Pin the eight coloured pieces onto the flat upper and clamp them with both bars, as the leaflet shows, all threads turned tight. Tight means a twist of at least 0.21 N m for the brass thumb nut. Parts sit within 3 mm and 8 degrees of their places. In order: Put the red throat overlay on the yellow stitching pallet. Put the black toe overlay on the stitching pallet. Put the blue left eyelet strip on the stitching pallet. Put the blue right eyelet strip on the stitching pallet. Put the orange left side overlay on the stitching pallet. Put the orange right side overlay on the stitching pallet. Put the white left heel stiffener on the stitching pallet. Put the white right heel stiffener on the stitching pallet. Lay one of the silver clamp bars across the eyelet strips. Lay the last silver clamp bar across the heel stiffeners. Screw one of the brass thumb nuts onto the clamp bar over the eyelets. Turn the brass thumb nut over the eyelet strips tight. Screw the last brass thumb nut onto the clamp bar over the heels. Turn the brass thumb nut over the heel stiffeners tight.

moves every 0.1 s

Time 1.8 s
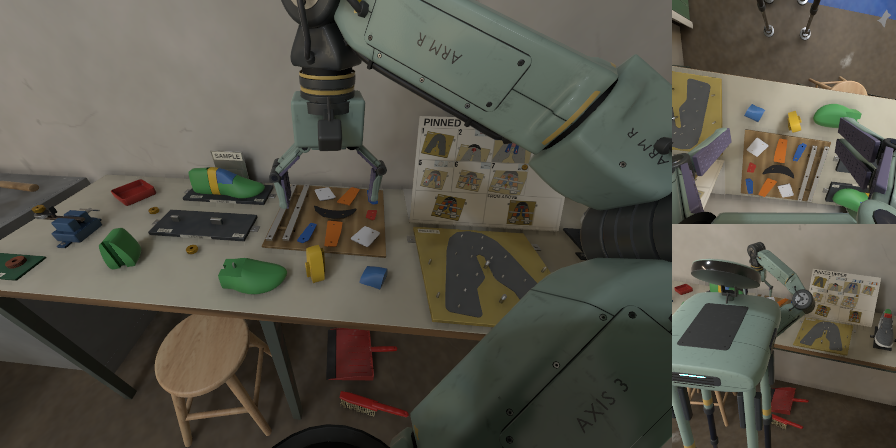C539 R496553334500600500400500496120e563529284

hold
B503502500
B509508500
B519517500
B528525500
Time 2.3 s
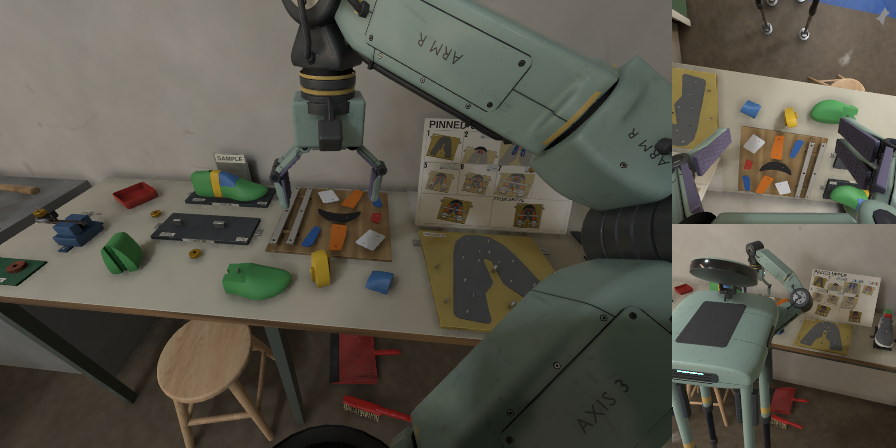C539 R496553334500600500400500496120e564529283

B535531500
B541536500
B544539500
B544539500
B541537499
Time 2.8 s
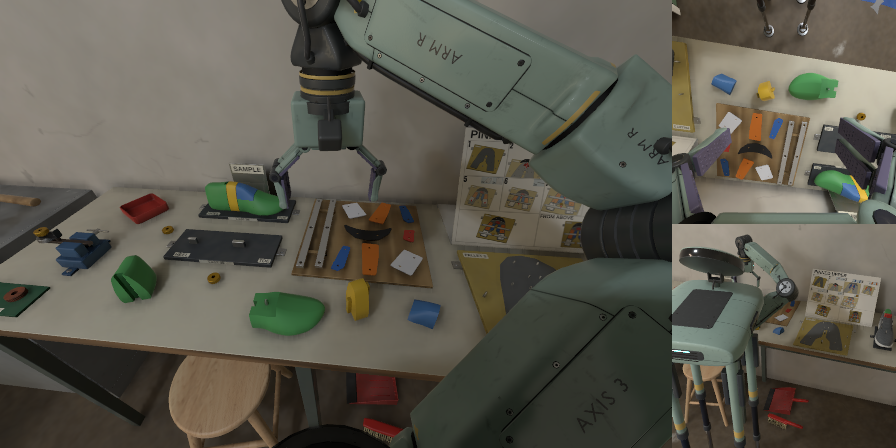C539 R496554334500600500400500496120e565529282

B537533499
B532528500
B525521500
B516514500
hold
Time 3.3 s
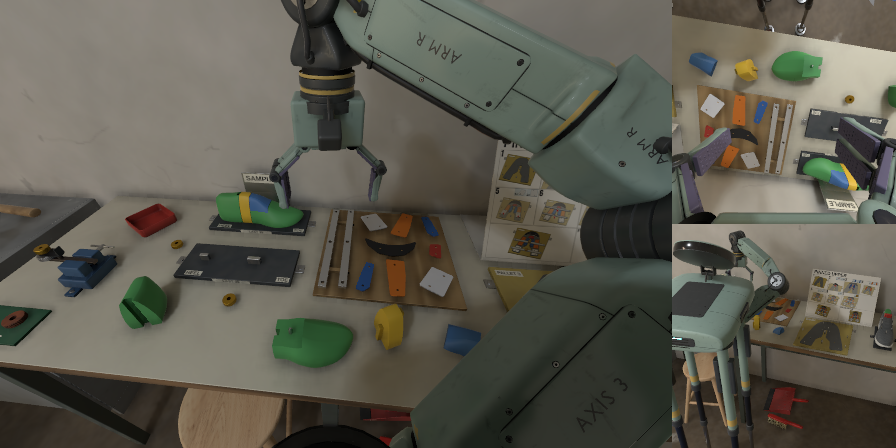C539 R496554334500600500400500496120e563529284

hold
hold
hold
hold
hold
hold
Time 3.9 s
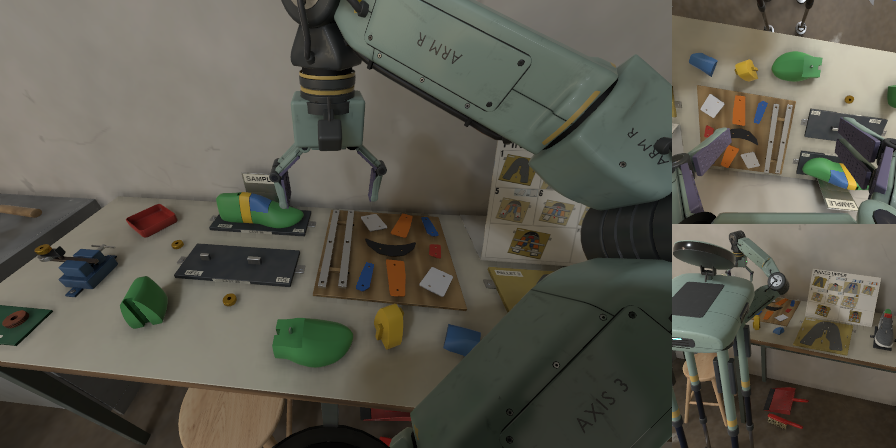C539 R496553334500600500400500496120e563529284

R509507505500501500460
R519514510500503500460
R531523516500505500460
R538529520500506500460
R544534524500506500460e519523490
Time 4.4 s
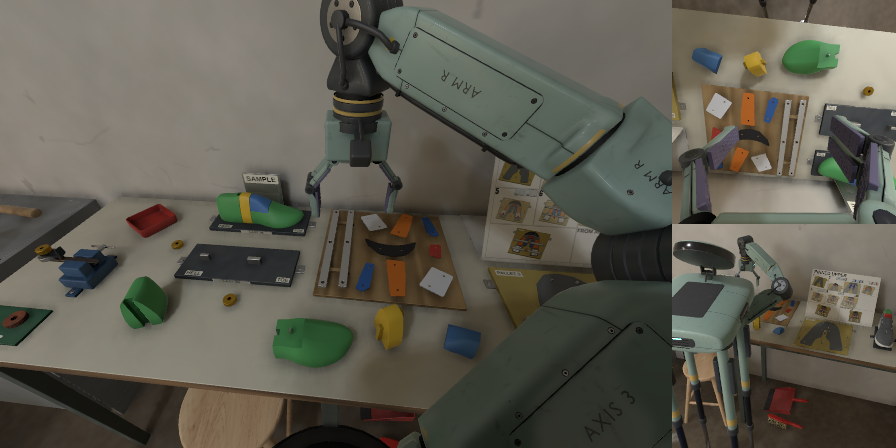C539 R508562340500600500400500502103e569536283

R549536526500507500460
R551538526501508499460
R551538527501508499460
R551538527501507500466
R550537526500507500500e509518494
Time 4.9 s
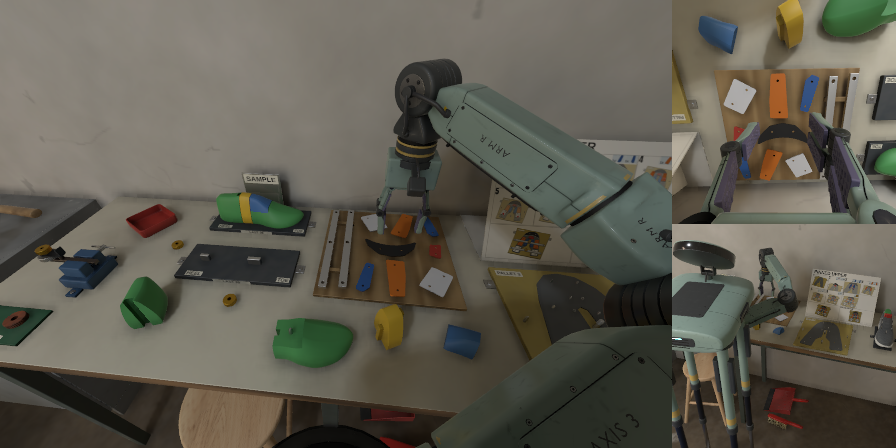C539 R534582353499600500401499515057e577549279

R550537526500508499500e504505494
R548535526501508499500e502504498
R545533524501507499500e502509502
R538529521501505499500e502514505
R527525515501504499500
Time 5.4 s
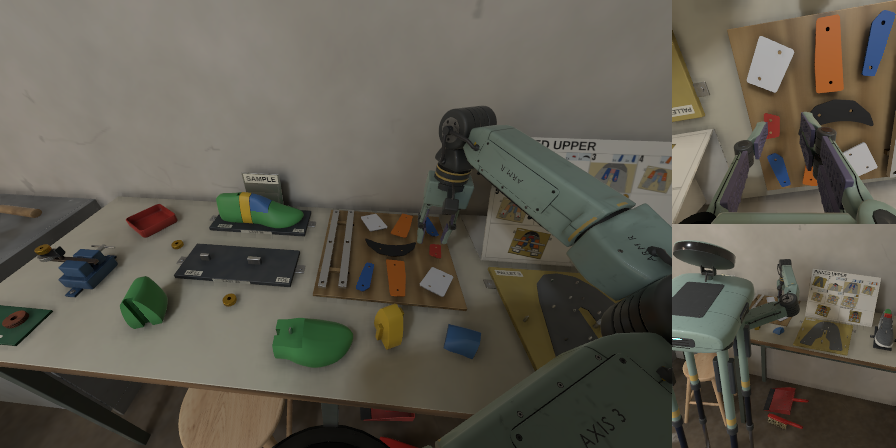C539 R558600365500600499404500527041e578555279

R518522510
R509516505
R502509503501501500500
R499505501
R500502500
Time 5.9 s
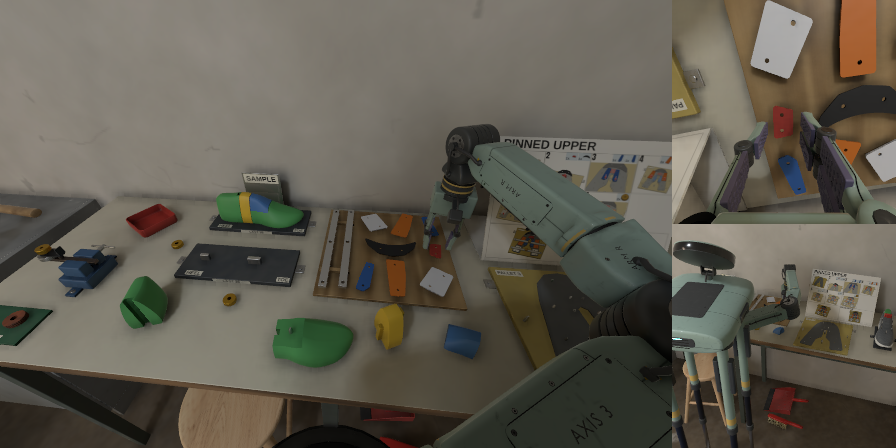C539 R562607368500600500405500530041e579559280

R500501500
hold
hold
R501506499500499499500
R501511499
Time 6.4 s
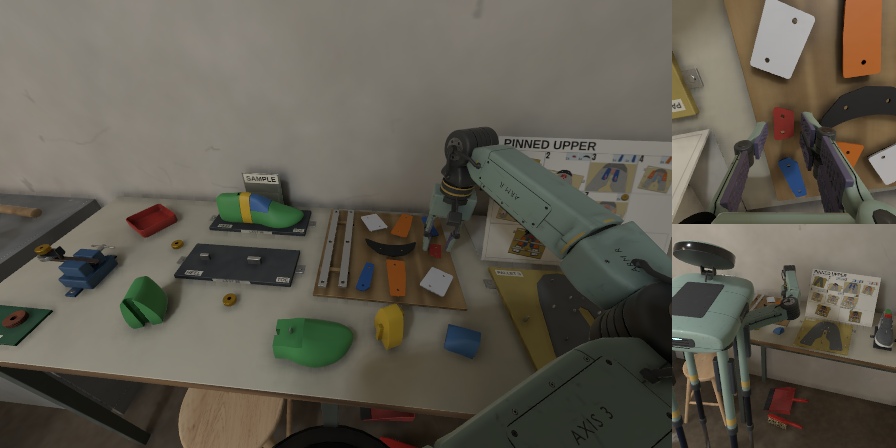C539 R563609368501600500404501529041e579559280

R501513499
R500509500
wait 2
R500500500
hold
R500500500500500500472
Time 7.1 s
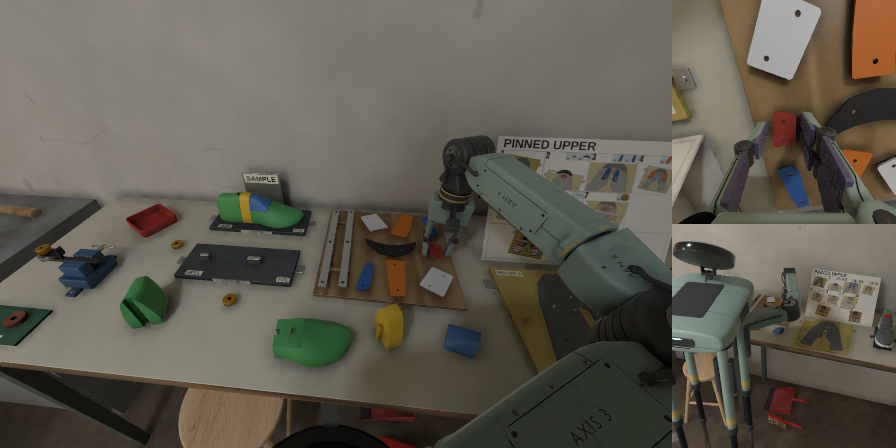C539 R563612368501600500404500529041e580561279

hold
hold
hold
hold
hold
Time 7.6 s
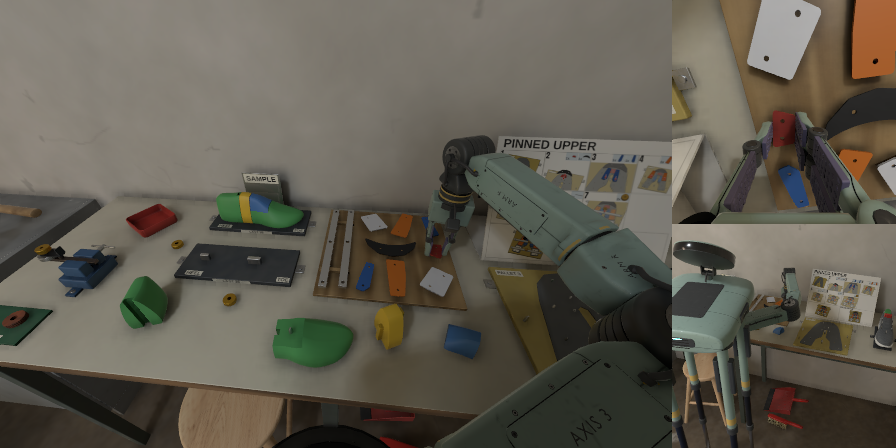C539 R563612368501600500404500529027e580561279

R500499500
R501489499
R504479498500502500500
R516477491500510500500
R531482484500519500500
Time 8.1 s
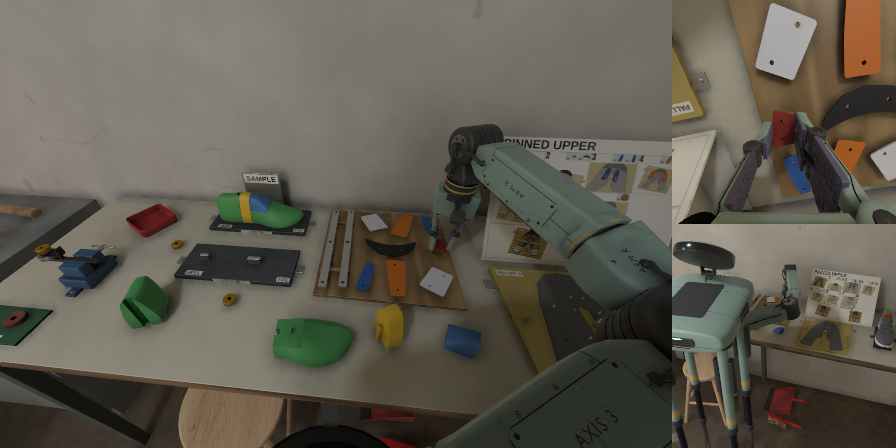C539 R565606366501600500406501535027e580558278

R546490476500527501500
R554496472500533501500
R557500470500535500500
R559500469500536499500
R557500469500534499500
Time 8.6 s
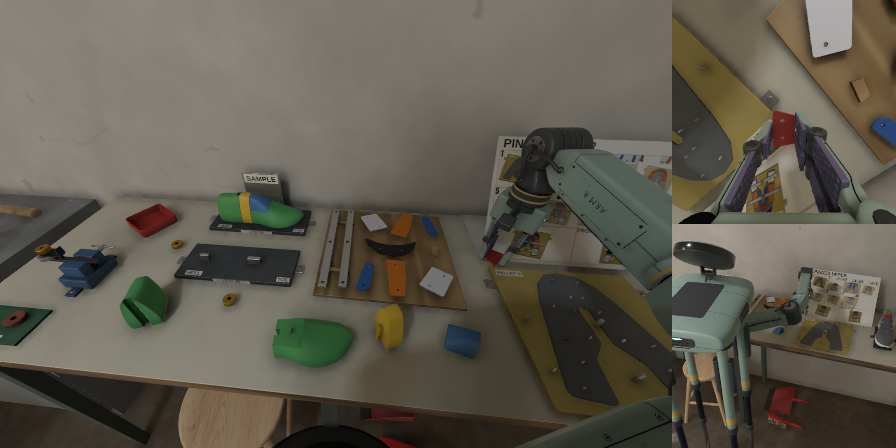C539 R593603352500600500441500581027e584556262

R557500470500534500500
R555500471500533500500
R551500473499531500500
R545501476499527499500
R536502481500522499500
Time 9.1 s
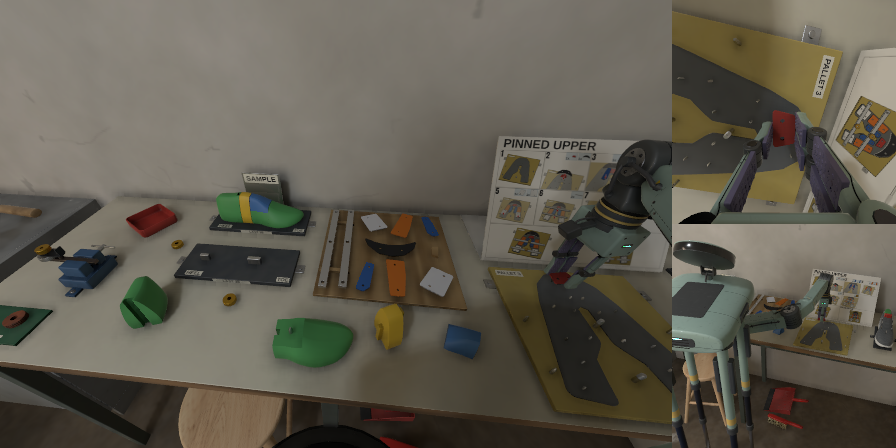C539 R620603337499600500494500600027e585556255

R525510487500515499500
R514517493500509499500
R506516497
R501509499
R500505500
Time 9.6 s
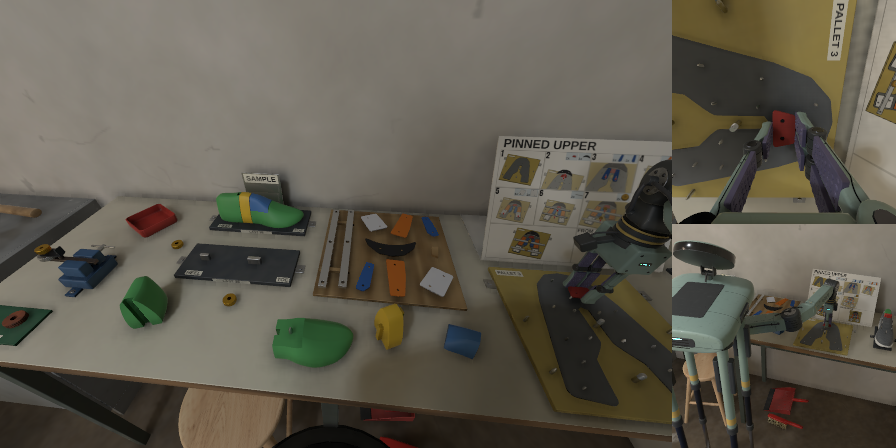C539 R628609333501600500510500599027e585559253

hold
hold
hold
R499501500
hold
R500500500
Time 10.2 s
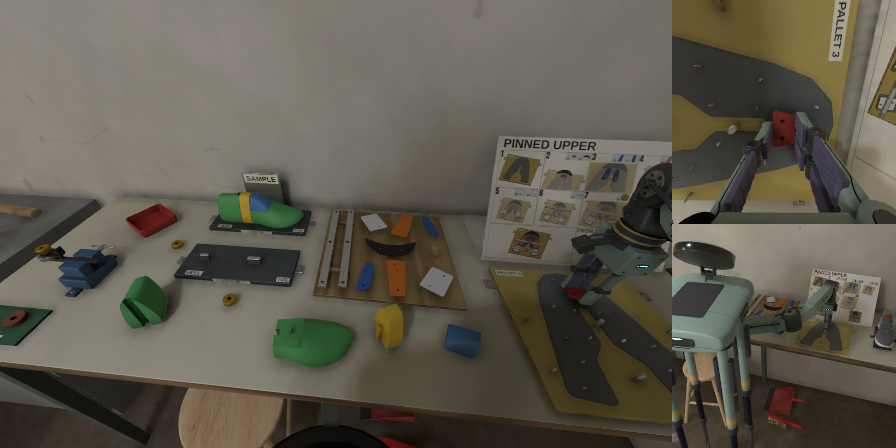C539 R627610333501600500510500599027e586559253

hold
R500500500
R499502500
R499504500500500501500
R499506500
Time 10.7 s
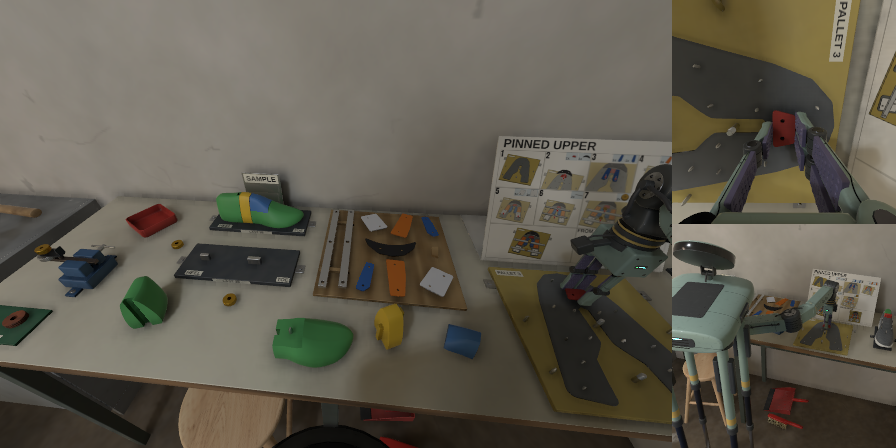C539 R627611333500600500510500599027e586560253

R500506500
R500505500
R500504500
R500503500
hold
hold
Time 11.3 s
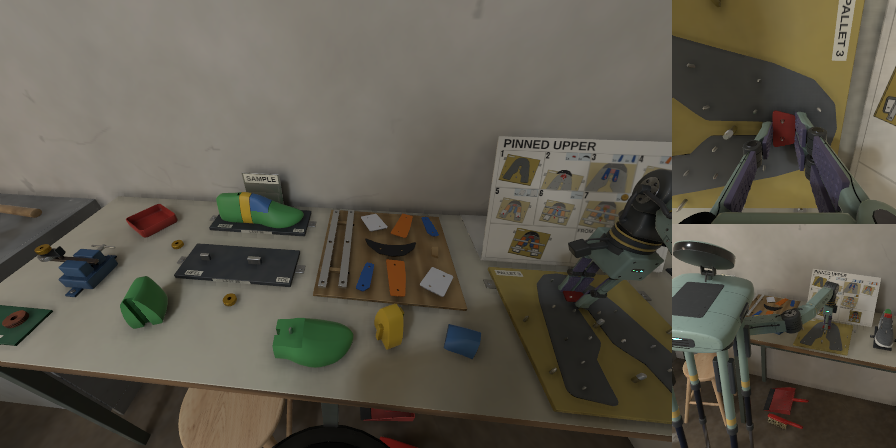C539 R627613333500600500510500600027e586561253

R500502500500500500517
hold
hold
hold
hold
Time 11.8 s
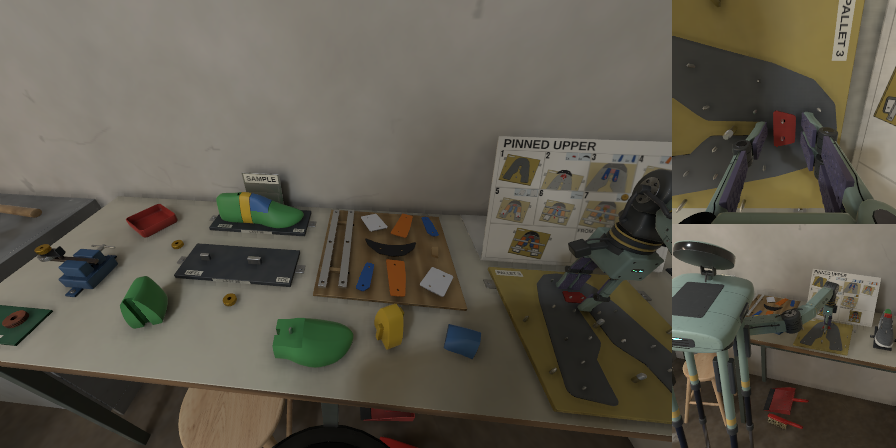C539 R627613333500600500510500600044e586561253

hold
R499495500
R499484501
R491475505500508500500
R476475511500520500500
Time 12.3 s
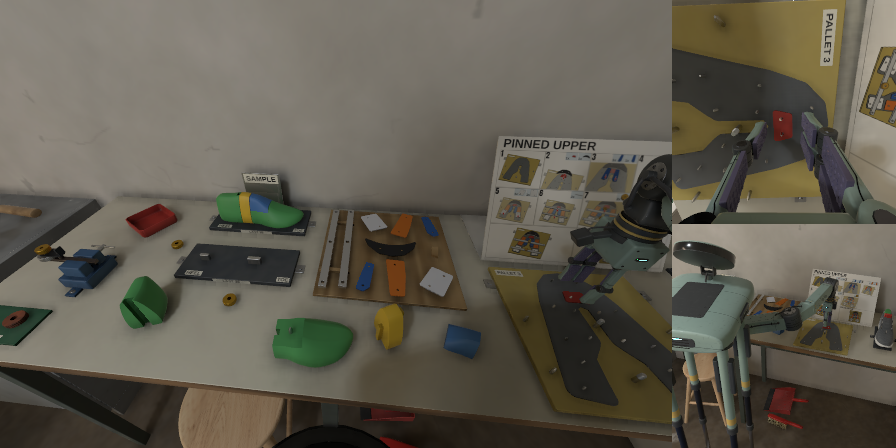C539 R625606334500600500518500598044e585558254

R460484518500532500500
R448492524500543500500
R442498527500549500500
R439500529500551501500
R439500528500552501500
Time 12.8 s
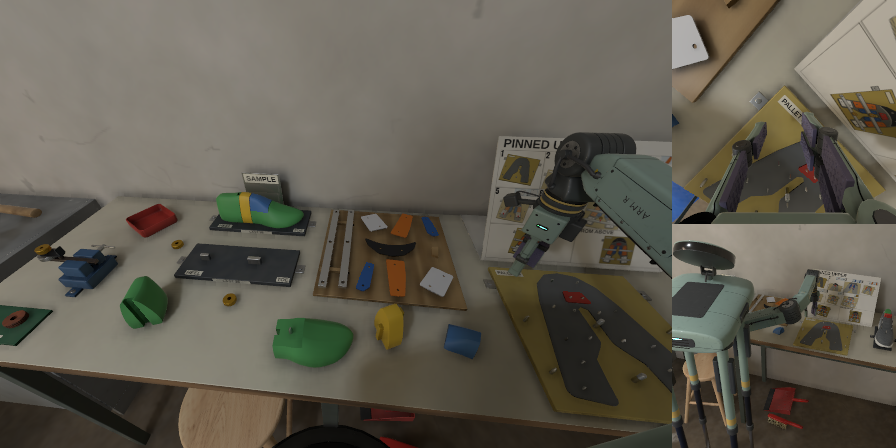C539 R596603347500600500583500555044e583551257

R440500528500551501500e490481520
R441500527500550500500
R440500528501550500500e489487526
R442500527501549501500e495507529
R446500525501546501500e495511531
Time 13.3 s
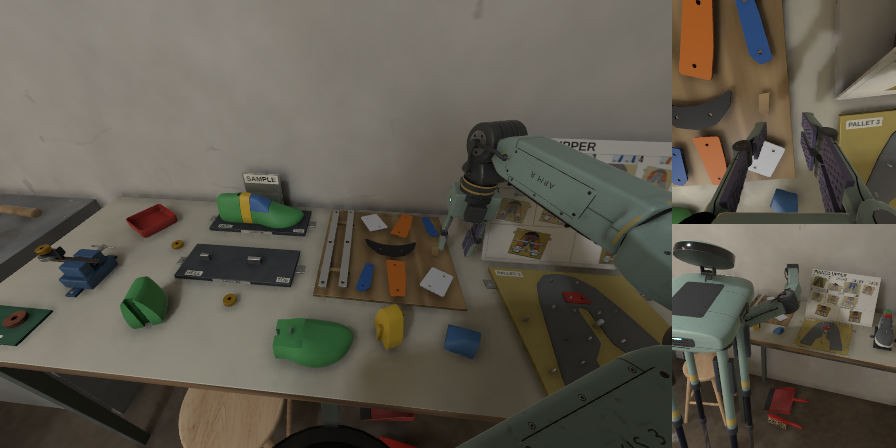C539 R566603362500600500596500471044e578545270

R449500523500543501500e493509531
R455500521500539500500e491507529
R464502517500531500500e491504523
R473507513501523501500
R483510508501515501500
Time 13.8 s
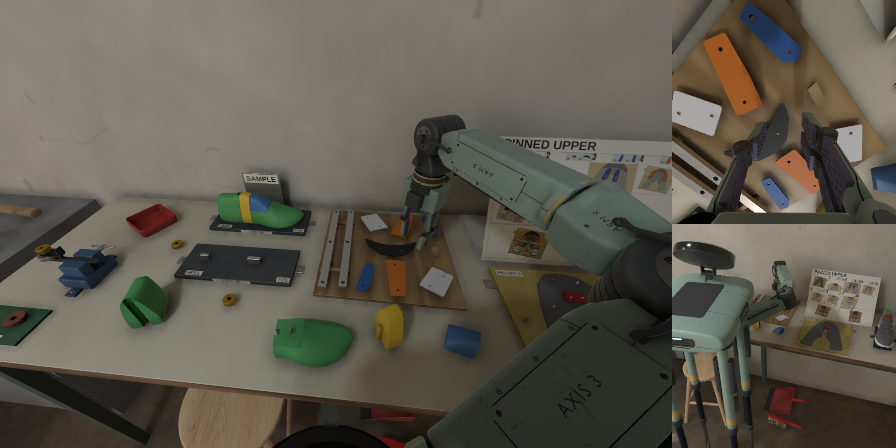C539 R547604371500600500565500424044e574547284

R493511503500507500500
R498509501
hold
hold
hold
hold
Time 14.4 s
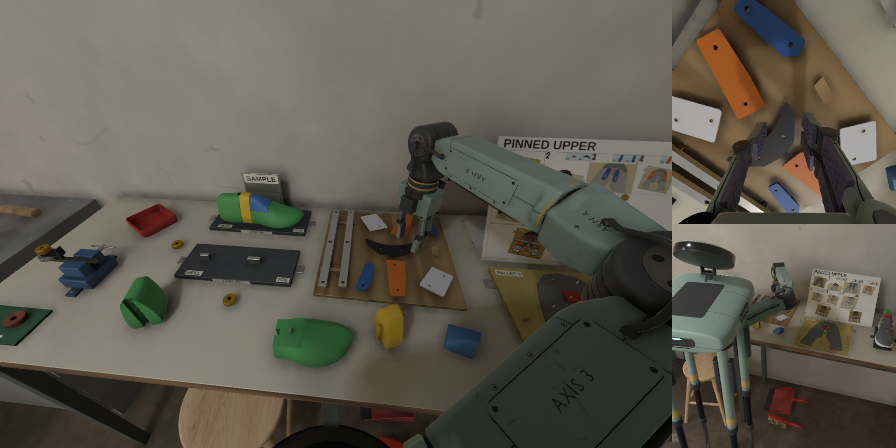C539 R545607371500600500562500422044e573548285

R500506499
R500511499
R500512500
R500509500
R500505500
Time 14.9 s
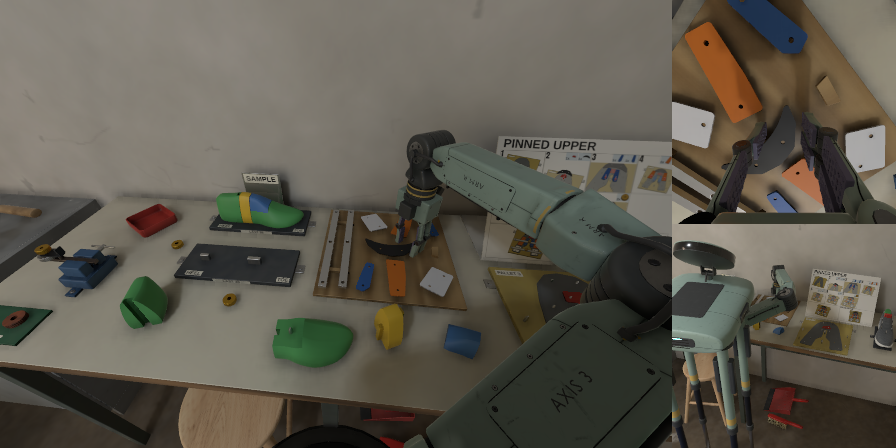C539 R545612371500600500562500422044e574550285

hold
R500500500
hold
R500500500500500501471
hold
R500500500
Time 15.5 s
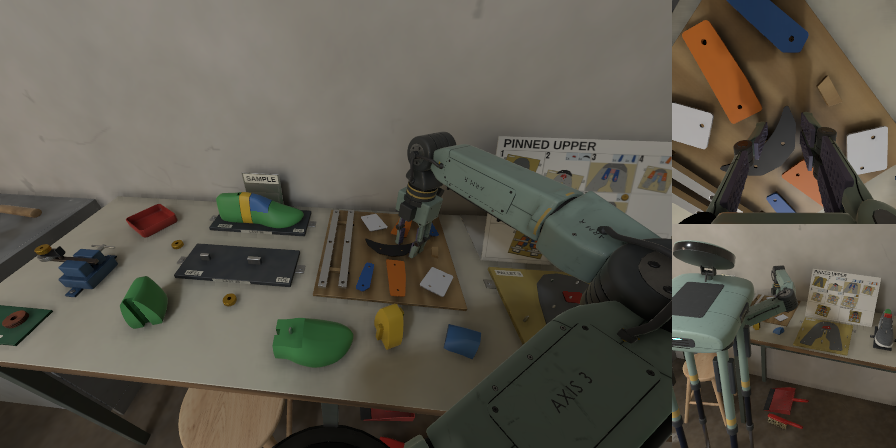C539 R545612371499600500562500422039e574551285

hold
hold
hold
hold
hold
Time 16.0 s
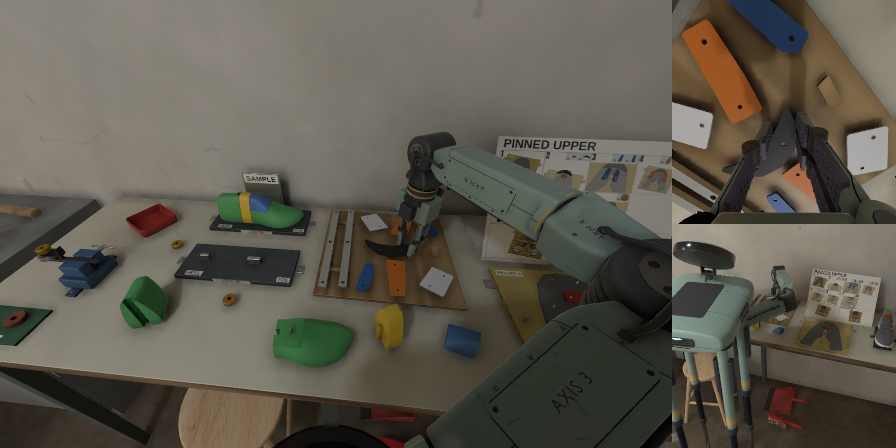C539 R545612371499600500562500422029e574551285

R500498500
R501489499500499500500
R504479498500496500500
R515477494500482499500
R526482490500468500500
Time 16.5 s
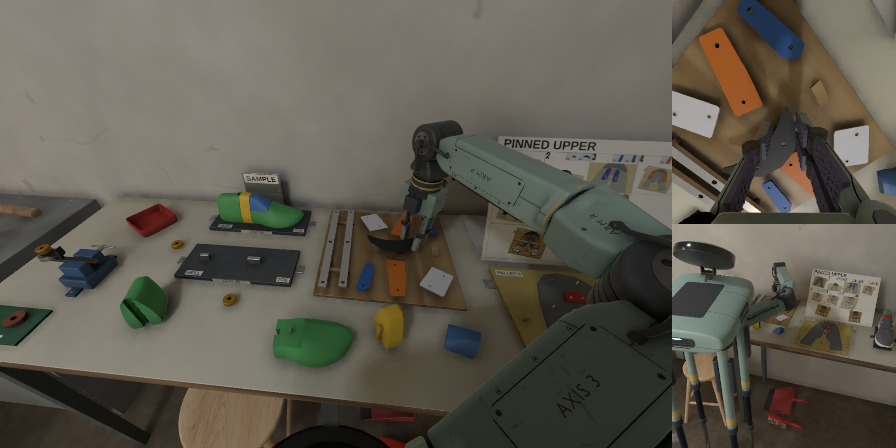C539 R548605370500600500571500429029e574548283

R534491486500458500500
R538497484500453500500
R538500484500452500500
R540500484500450500500
R539500484500451499500
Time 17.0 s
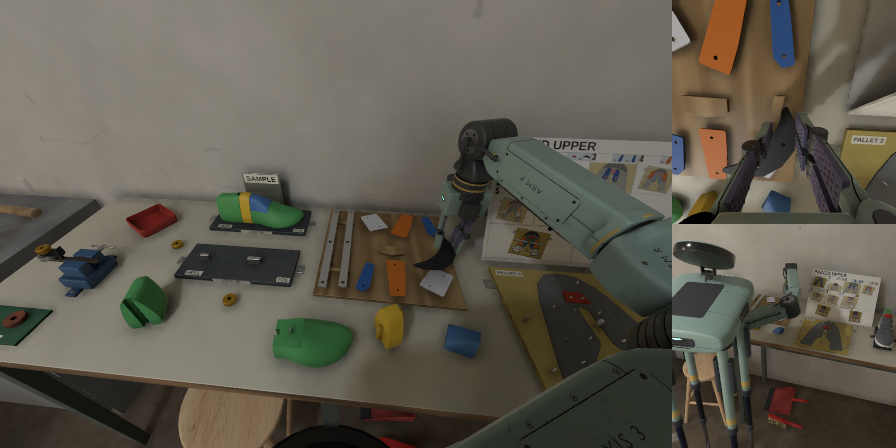C539 R567603362499600500600501504029e580554273

R538500485500451499500
R539501484500450499500
R539501484500451500500
R539500484500450500500
R538500485500451499500
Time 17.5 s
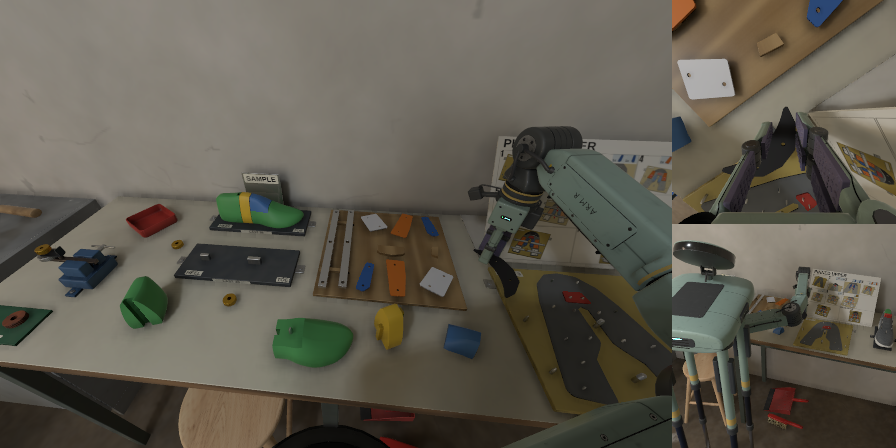C539 R587603353499600500560500580029e584559264

R538500484500452499500e502498487
R538500484500451499500e501494488
R539500484500451499500
R538500485500451499500
R535501486500456500500
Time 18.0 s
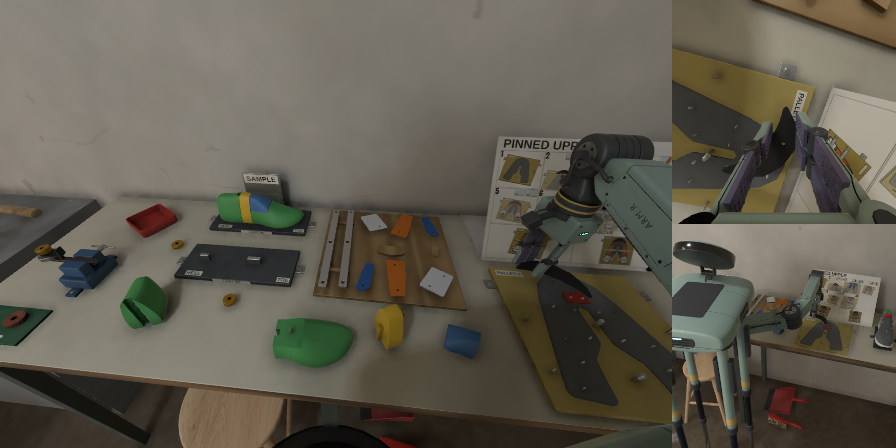C539 R607603345499600500477499597029e585560259

R531502487500461499500
R521510491500472499500
R512516495500483499500
R505516498499492500500
R502510499
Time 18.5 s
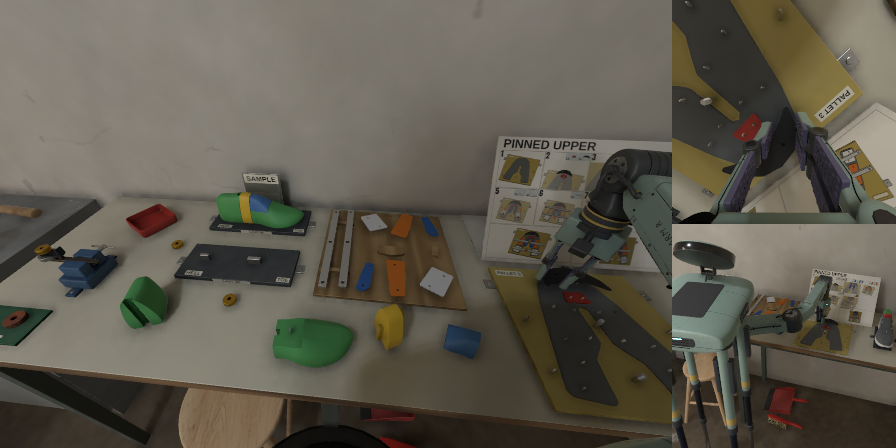C539 R618608341499600500437500578029e586563257

R500505500
hold
R500501500
hold
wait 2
R499503501501501500500
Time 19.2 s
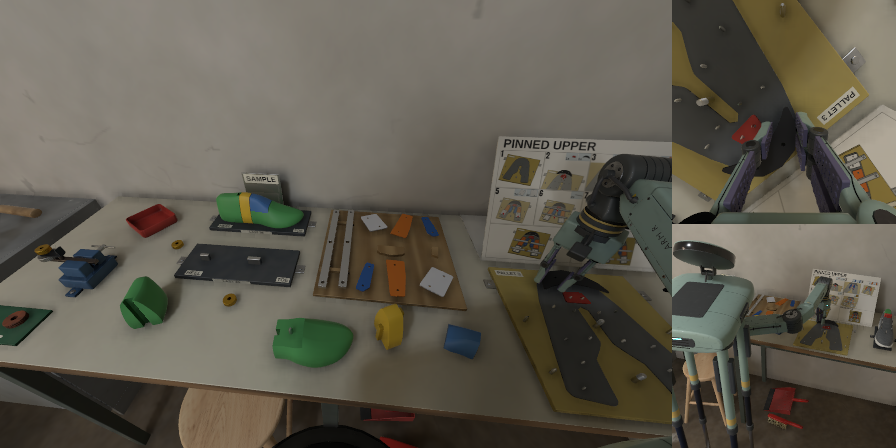C539 R618610341500600500437500578029e586564257

R499506501501502499500
R500506500
R500505500500501500500
hold
hold
